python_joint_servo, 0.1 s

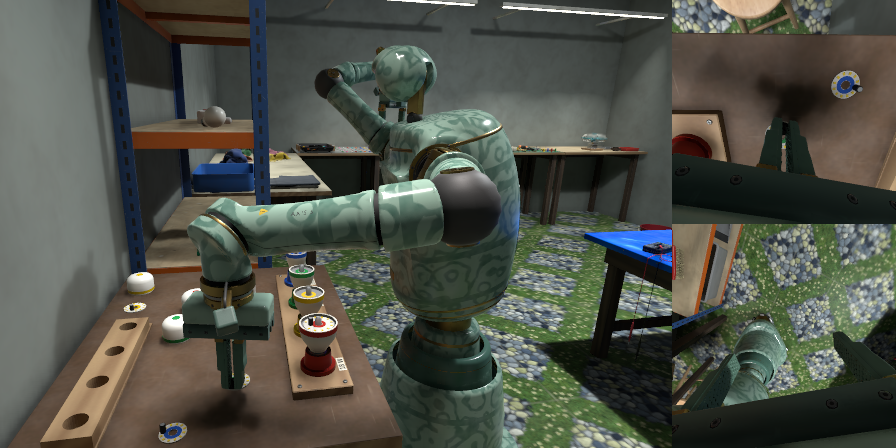R joints 143 19 45 112 1 124 30, 91 -520 337, 0 1 -100, -68 -73 -1, 110. L joints 128 80 -123 94 122 -96 128, 473 512 45, 1 0 -100, 100 -7 1, 6. Torso joints 205. Base. Camera 357 1023 411, -4 -96 -27, -100 4 2
right.servo_j([2.500, 0.328, 0.785, 1.955, 0.024, 2.157, 0.531])
right.gripper.move(0.110)
left.servo_j([2.240, 1.396, -2.142, 1.637, 2.138, -1.678, 2.228])
left.gripper.move(0.006)
torso.move(0.205)
base.move(0.000, 0.000, 0.000)

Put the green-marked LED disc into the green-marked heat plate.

left.servo_j([2.281, 1.402, -2.110, 1.747, 2.180, -1.775, 2.226])
